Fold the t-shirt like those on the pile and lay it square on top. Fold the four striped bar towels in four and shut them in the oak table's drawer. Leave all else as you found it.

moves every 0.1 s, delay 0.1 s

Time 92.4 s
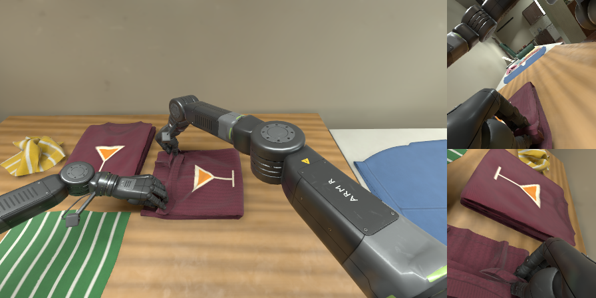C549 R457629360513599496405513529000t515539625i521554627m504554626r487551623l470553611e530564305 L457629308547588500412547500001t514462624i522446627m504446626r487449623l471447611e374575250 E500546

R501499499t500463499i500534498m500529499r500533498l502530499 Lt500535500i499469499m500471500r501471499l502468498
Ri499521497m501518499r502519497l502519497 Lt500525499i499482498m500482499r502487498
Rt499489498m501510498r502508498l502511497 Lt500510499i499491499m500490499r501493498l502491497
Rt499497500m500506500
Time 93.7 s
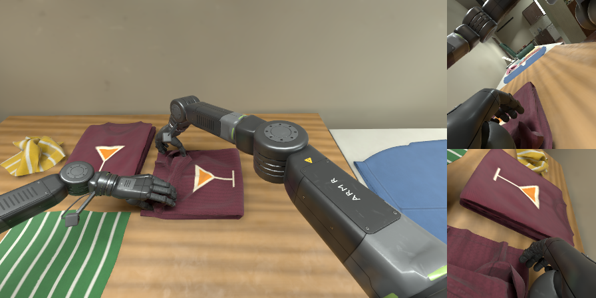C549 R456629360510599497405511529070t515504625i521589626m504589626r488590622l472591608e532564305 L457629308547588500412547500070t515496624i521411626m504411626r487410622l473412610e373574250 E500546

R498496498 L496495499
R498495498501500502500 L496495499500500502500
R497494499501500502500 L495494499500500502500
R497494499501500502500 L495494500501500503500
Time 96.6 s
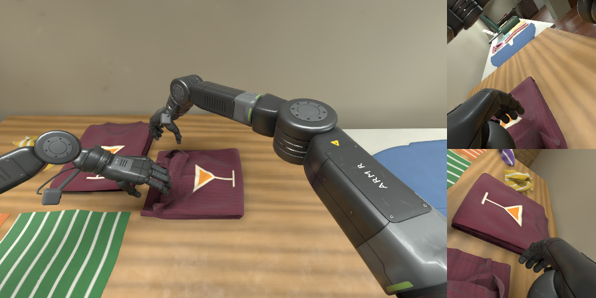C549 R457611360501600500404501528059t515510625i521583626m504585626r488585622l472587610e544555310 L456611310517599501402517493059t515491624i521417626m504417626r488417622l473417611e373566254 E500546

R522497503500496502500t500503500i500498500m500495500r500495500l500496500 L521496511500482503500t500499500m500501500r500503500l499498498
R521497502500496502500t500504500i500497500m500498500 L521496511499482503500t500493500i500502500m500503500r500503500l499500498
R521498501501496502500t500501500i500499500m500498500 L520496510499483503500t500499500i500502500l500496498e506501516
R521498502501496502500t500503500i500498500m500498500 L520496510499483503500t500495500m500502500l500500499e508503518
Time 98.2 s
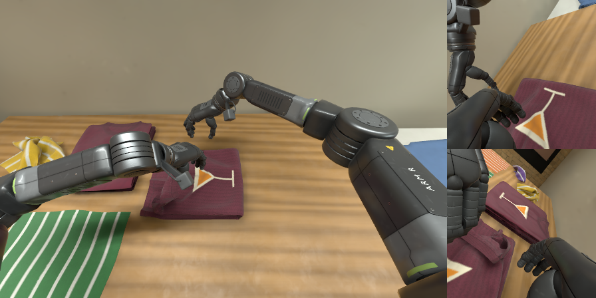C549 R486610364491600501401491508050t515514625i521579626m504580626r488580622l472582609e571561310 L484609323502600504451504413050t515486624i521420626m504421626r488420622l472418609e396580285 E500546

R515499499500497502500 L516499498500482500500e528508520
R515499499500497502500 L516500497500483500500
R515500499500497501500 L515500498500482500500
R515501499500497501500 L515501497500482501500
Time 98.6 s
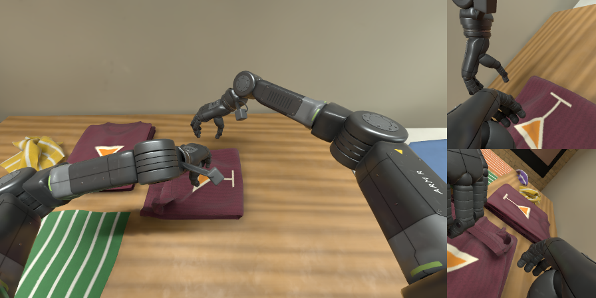C549 R492610364488599501401488504050t515514625i521579626m504580626r488580622l472582609e575563310 L490609322502600505473505404050t515486624i521420626m504421626r488420622l472418609e408584292 E500546

R514501498 L515501497501482501500
R513501498500498501500 L516501496501482500500
R514501498500497501500 L515501496501482500500e533501514
R513502498 L515502495500482500500e530489517
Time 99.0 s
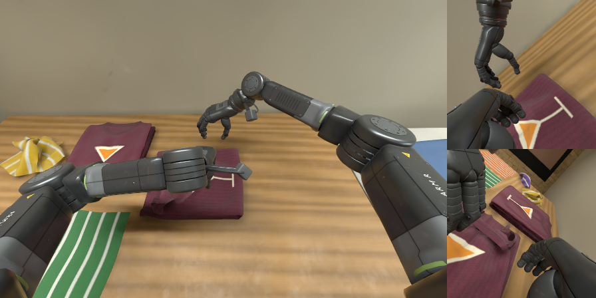C549 R497611364487599500401487501050t515514625i521579626m504580626r488580622l472582609e579564308 L495609321501600506499506400050t515486624i521420626m504421626r488420622l472418609e421587298 E500546

R513502498500498500500 L515502495500482501500e527465525
R512502498500498500500 L515503495500482500500e526450527
R512503498500497501500 L513502495501482500500e527445525
R512504498500497501500 L512503494501482500500e531454518
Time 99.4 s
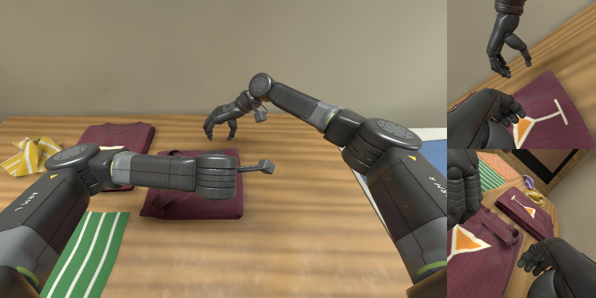C549 R502612363487599500401487497050t515514625i521579626m504580626r488580622l472582609e581566307 L501611320498600506523506403050t515486624i521420626m504421626r488420622l472418609e432570308 E500546

R512504498500498501500 L512503494501482501500e534462513
R511503498500498501500 L512504494501482501500e536470508
R510504497500497501500 L512504494501482500500e535474505
R510505497500497501500 L511504494501482500500e535478502
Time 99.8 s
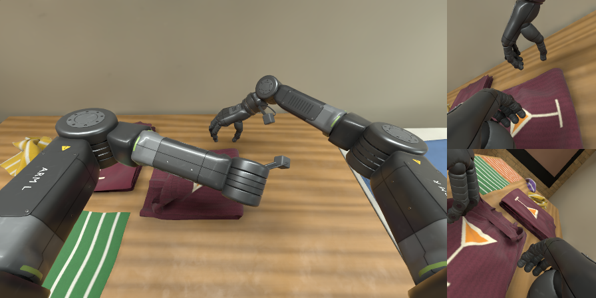C549 R507614363485599499401485494050t515514625i521579626m504580626r488580622l472582609e584567306 L506613318496600507547508412050t515486624i521420626m504421626r488420622l472418609e446557312 E500546

R509505497500497501500 L511505493501482501500e531483501
R509505498500498501500 L511505493501482501500e531486499
R508505498500497501500 L510506493501483501500e530491497
R507506497500497501500 L509506493502483501500e528493496
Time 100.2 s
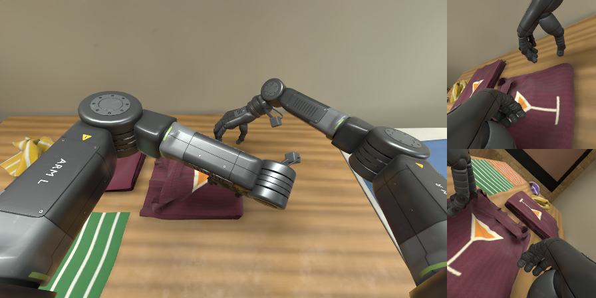C549 R511616362483599499402483490050t515514625i521579626m504580626r488580622l472582609e586569305 L510615316493599507567510426050t515486624i521420626m504421626r488420622l472418609e459551311 E500546

R506508497500497502500 L509509492502484502500e528497495
R506510497500497502500 L508511492502484502500e528500494
R506512498499496502500 L507514492502485503500e528503493
R504513498499496502500 L506515492502487504500e525505493
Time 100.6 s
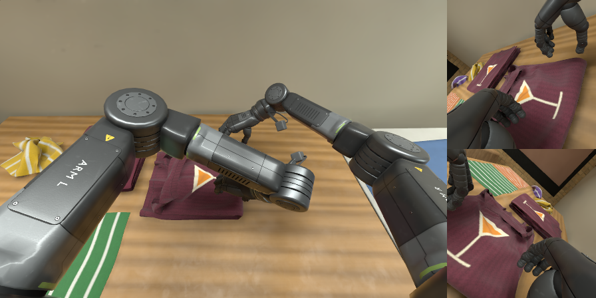C549 R513620361481598498403481486050t515514625i521579626m504580626r488580622l472582609e586572305 L514620313488599508582514444050t515486624i521420626m504421626r488420622l472418609e470551309 E500546

R502511498 L504514493502490504500e522506493
R501507498500498501500 L502510494502493503500e514505495
R500503498
hold
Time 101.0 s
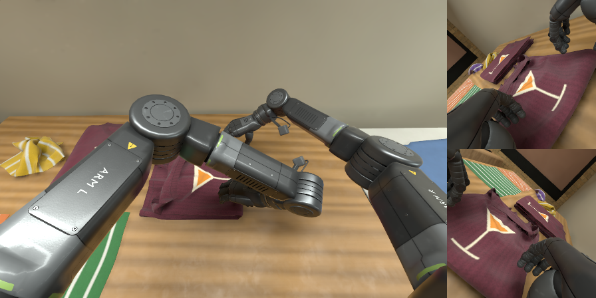C549 R515625361479598496404478482050t515514625i521579626m504580626r488580622l472582609e584574304 L515625311482598509587520456050t515486624i521420626m504421626r488420622l472418609e476553307 E500546

hold
hold
hold
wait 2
R498498499 L498500499
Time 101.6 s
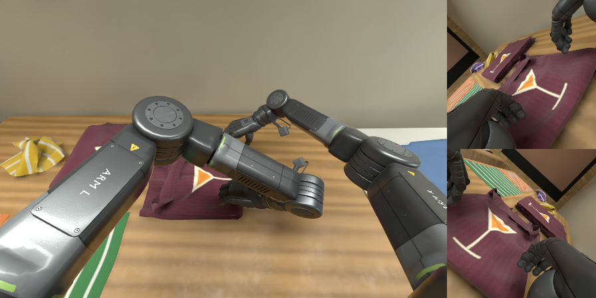C549 R515625361479598496404478482050t515514625i521579626m504580626r488580622l472582609e584574304 L515625311482598509587520455050t515486624i521420626m504421626r488420622l472418609e476553307 E500546

R497498499
hold
hold
hold
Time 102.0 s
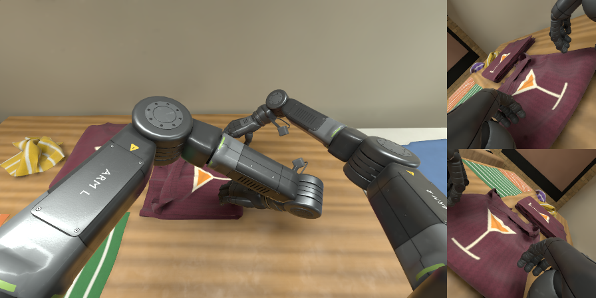C549 R514625361479598496404478482050t515514625i521579626m504580626r488580622l472582609e584574304 L515625311482598509587520455050t515486624i521420626m504421626r488420622l472418609e476553307 E500546

R500506498501502500500 L498506500500502500500
R501514497501504500500 L498512501500503500500e497514500
R501518497 L499517501500503500500e496519500
R500517499 L499516500e498519499
R499515499 L499515499e500516498
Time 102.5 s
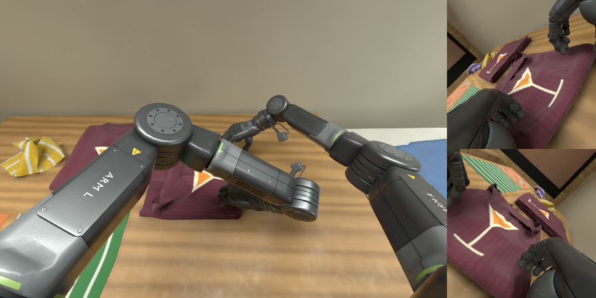C549 R515630360479598497403478485050t515514625i521579626m504580626r488580622l472582609e585577303 L515630311482598509586520453050t515486624i521420626m504421626r488420622l472418609e475559307 E500546

R499513499 L499513499e500514498
R499510499 L499511499e500512498
R500509499 L500509499
R500505499500500499500
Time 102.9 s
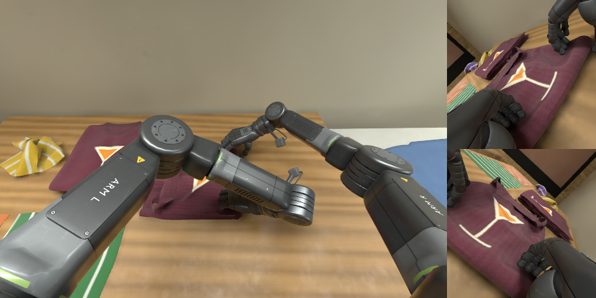C549 R515635360478598497403478485050t515514625i521579626m504580626r488580622l472582609e583579303 L515635311482598509586520453050t515485624i521420626m504421626r488420622l472418609e475563306 E500546

Lt500501500
L498503500
Lm500499500
Lt500503501
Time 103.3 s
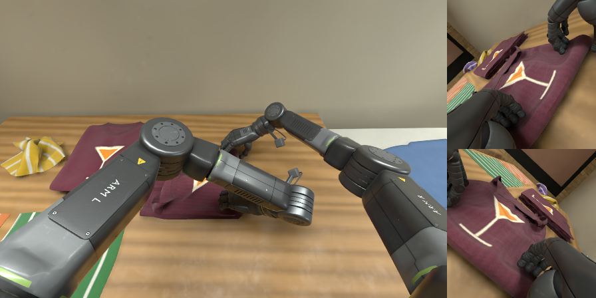C549 R515635361480598497403479486049t515515624i521579626m504580626r488580622l472582609e583579303 L515635312483598509586519452049t515484624i521420626m504421626r488420622l472418609e475564307 E500546

hold
Rt500498500
hold
R499504499 Lt500504501
hold
hold
Rt500498501 Lt500505500
hold
Rt500497501
Rt500497500 Lt500505500
Lt500505500
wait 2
Rt499497500 Lt500505501
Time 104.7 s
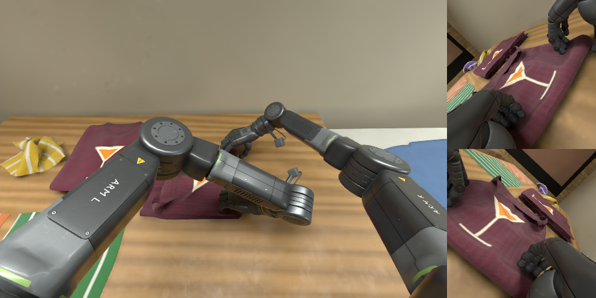C549 R515635361480598497403480486050t515514624i521579626m504580626r488580622l472582609e583579303 L515635312483598509586519453050t515485624i521420626m504420626r488420622l472418609e475564307 E500546

hold
Lt500506501
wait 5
Lt500507500
hold
Rt499497501
hold
hold
hold
R499504499500500502500t500502500i500496500m500496500r500496500l500497500 L498504499t500499500i500504499m500504499r500504500l500504500
R499504499499500503500t500504500i500495500m500494500r500495500l500496500 L498504499501501502500t500497500i500506500m500506500r500505500l500505500
R498504499499500504500i500494500r500495500l500496500 L497504500t500496500r500505500
R497505498499500504500t500505500i500494500m500494500r500495500l500496500 L496503500501501503500t500496500i500505500m500505500r500505500l500505500
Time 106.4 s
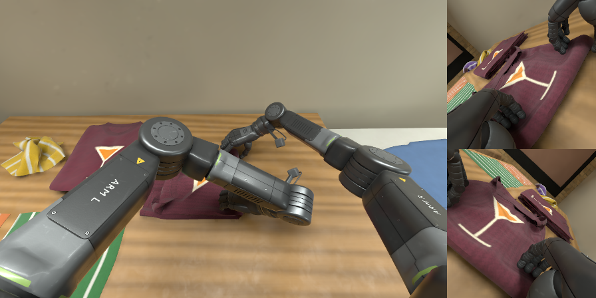C549 R515635361478597497404478486045t515515625i521575626m504576626r488576622l472579609e583580303 L515635312483598510585520452045t515484624i521424626m504424625r488424622l472422609e475564307 E500546

R495505498499500504500i500494500m500494500r500495500l500496500 L495503501501501503500t500496500i500506500m500506500r500505500l500505500
R495505498499499504500t500505500i500494500m500494500r500495500l500496500 L494503501502501503500i500506500m500506500r500505500l500505500
R495505498499499504500t500505500i500494500m500494500r500495500l500496500 L495503501502501503500t499496500i500506500m500505500r500505500l500505500e504497499
R496505498499500505500t500505500i500494500m500494500r500495500l500496500 L495503501501501503500t499495501i500506500m500506500r500505500l500505500e504497499
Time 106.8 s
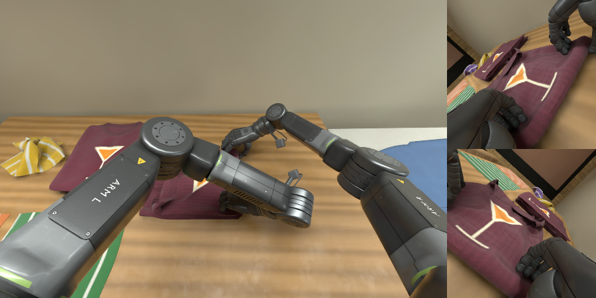C549 R514635361474596496405474486036t515518625i521568626m504569626r488571622l472574609e582581303 L514635312481597512584522451038t516483624i521430626m504430626r488430622l472427609e475563307 E500546

R497505498499500504500t500505500i500493500m500494500r500495500l500495500 L495503500501501503500t499495500i500507499m500506499r500505500l500505500e506499498
R497504498499500504500t500505500i500493499m500493499r500495500l500495500 L495503500501501503500t500495500i500507499m500506499r500505500l500505500e504500498
R496504498499500504500t500504500i500493499m500493499r500495500l500495500 L495503500501501503500t499494500i500506500m500506500r500505500l500505500e505501498
R496504498499500504500t500505500i500494499m500493499r500495500l500494500 L495503501501501503500t499495500m500505500r500505500l500506500e504500499
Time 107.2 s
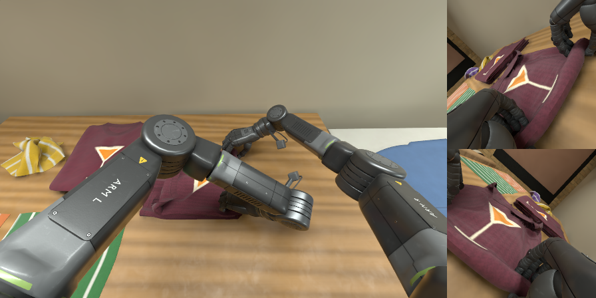C549 R513635361469595496406469486023t515523624i521561626m504563626r488565622l472569609e582582302 L513635312479597513583525450027t516479624i521438625m504437625r488436622l472433609e476562306 E500546

R496504498500500504500t500505500i500495500m500494500r500495500l500494500 Lt499495500i500505500m500505500r500505500l500506500
R496503498500500504500t499505500i500495500m500494500r500495500l501494500 L496502500501501502500t499495500i500506500m500506500r500506500l501506500
R497503498499500504500t499504500i500495500m500494499r500495500l501494500 L496502500501501502500t500495500i500506500m500506500r500506500l501506500
R497503498499500503500t499505500i500494500m500493499r500495500l500494500 L496502500501501502500t500494500i500507499m500506499r500506500l500506500
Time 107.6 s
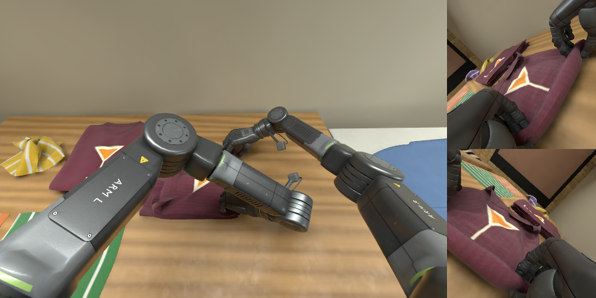C549 R512635360464593495408464486013t516528624i521556626m504557626r488559622l472561610e581584302 L512635312477596515582528449017t515474624i521442626m504442626r488442622l472441609e477561306 E500546

Rt500506500i500494499m500493499r500494500l500494500 L497502499t500493500i500508499m500507499r500506500l500505500
Rt500501500i500493498m500493499r500494500l500494500 Lt499493500i500507499m500507499r500506500l500506500
Rm500492499r500494500l500494500 L498502499500500501500t499492499i500507498m500507499r500506499l500506500
Rt501515496i500492497m501495497r500494499l500494500 Lt499495499i500505499m500503499r500505499
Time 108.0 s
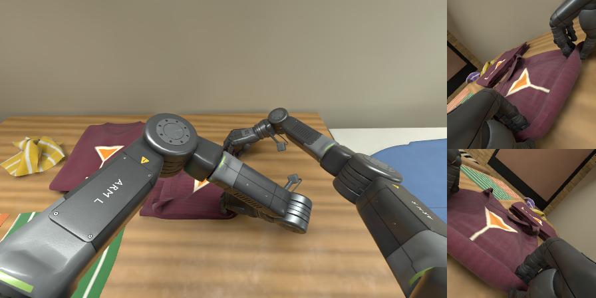C549 R511635360462593495408462486009t515528625i521552626m504552627r487552622l472554610e581584302 L511635313476596516581529449010t516471625i521447626m504446627r487449622l472448610e477561306 E500546

Rt502527491i499486494m501493495 Lt500482495i499511496m501506497
Rt503536486i498482492m501491494 Lt502471490i498516494m501508496
Lt503464485i498520491m501511494
R500502499500500500500 Li499520491
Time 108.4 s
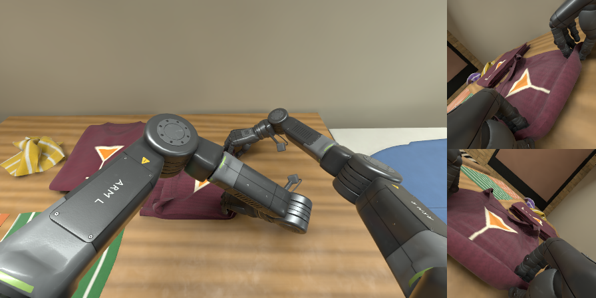C549 R511635360462592495409462486004t517533624i522551626m504552626r487549622l472549610e581584301 L511635313475595516581530449005t516468625i519449626m504448626r487451622l472451609e477561306 E500546

Rt502532486i497480491m501489494 Li500521491
Rm502488494
Lt503466485m501511495
Rt502533486
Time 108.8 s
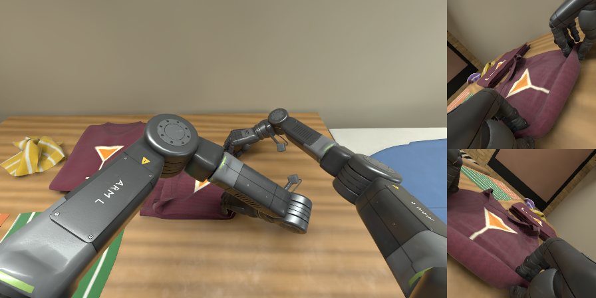C549 R511635360462592495409461486004t517533624i522551626m504552626r487549622l472549610e581584301 L511635313475595516581530449004t517468625i522449626m503449625r487451622l472451609e478561306 E500546

hold
hold
Rm499487494 Lt502465484
hold
Ri496479490
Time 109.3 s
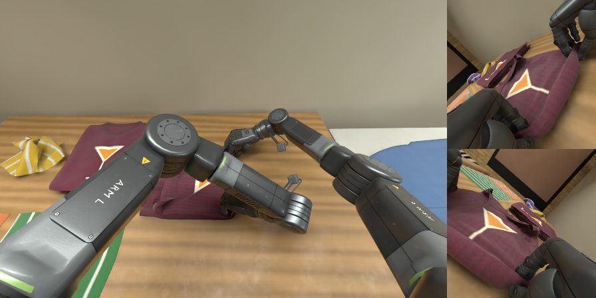C549 R511635360462592495409461486004t517533625i522552626m505552627r487549622l472549610e581584301 L511635313475595516581530449004t517468625i522449626m502450625r487451622l472451609e478561306 E500546

hold
Rt502533485
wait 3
R498494499500500498500e502494502 L497493498499501498500
R496485500500500496500e504487504 L495484499497502495500
R492473502501500494500e504480507 L491472500496503493500m503510495
